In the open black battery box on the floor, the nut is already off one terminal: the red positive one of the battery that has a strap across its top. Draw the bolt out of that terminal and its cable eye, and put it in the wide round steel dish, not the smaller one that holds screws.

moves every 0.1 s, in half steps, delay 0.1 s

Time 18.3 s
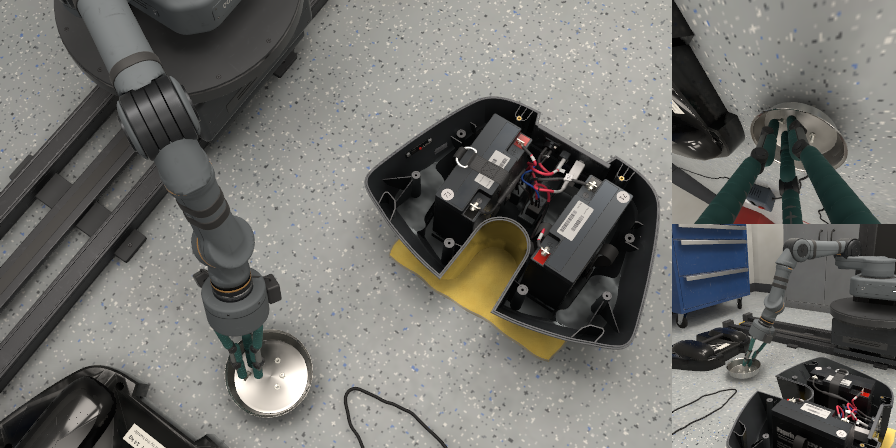C568 R440878334501590457503543590016e428758389

R501452503
R499438506
R499432508
R499436513
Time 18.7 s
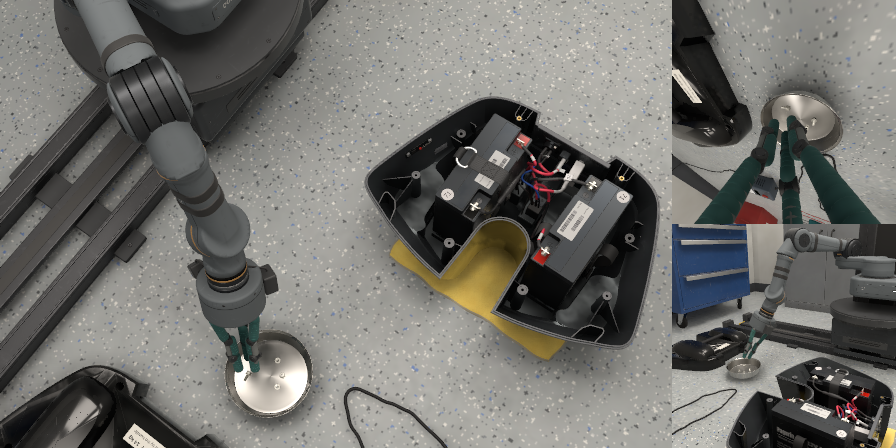C568 R440867334501590457503543590016e428749390

R500448515
R500462511
R499478506
R498490504
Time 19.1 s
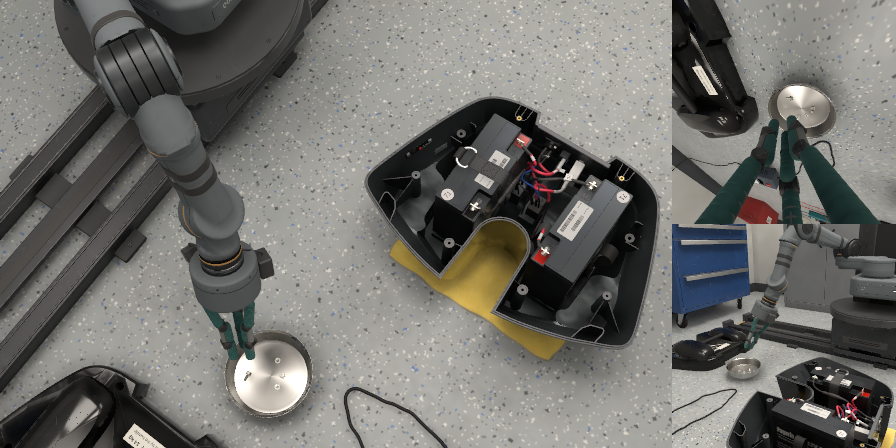C568 R440856337501590457503543590016e427737393

hold
hold
hold
hold
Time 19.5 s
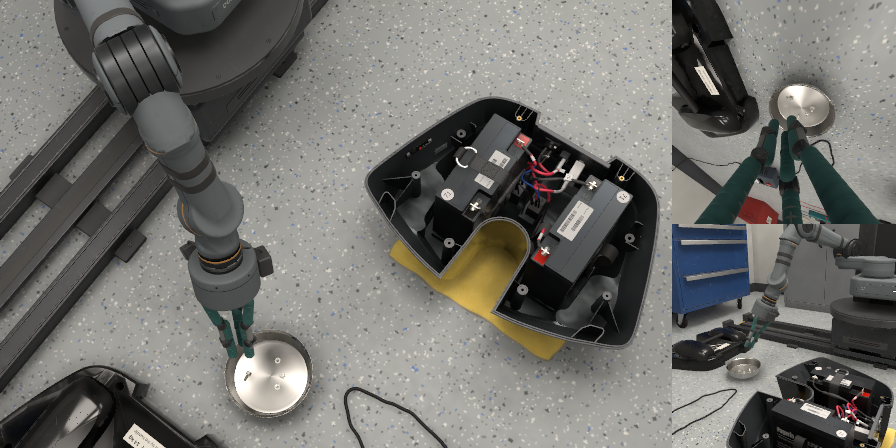C568 R440856337501590457503543590016e427736393

hold
hold
hold
hold
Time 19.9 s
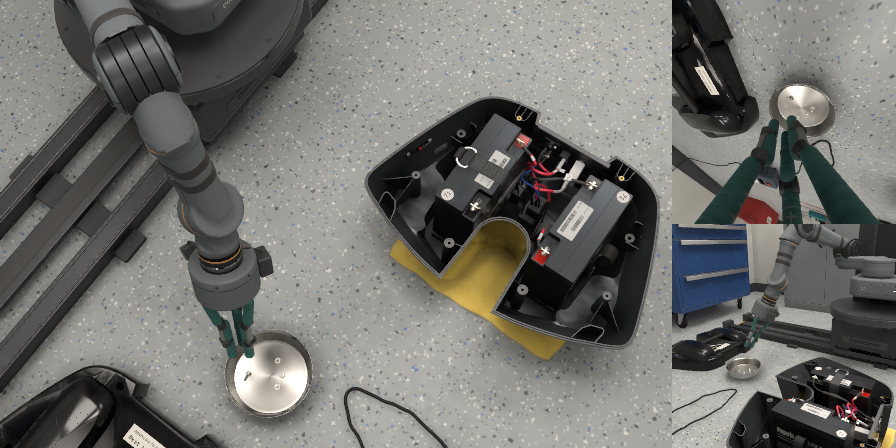C568 R440856337501590457503543590016e427736393

done
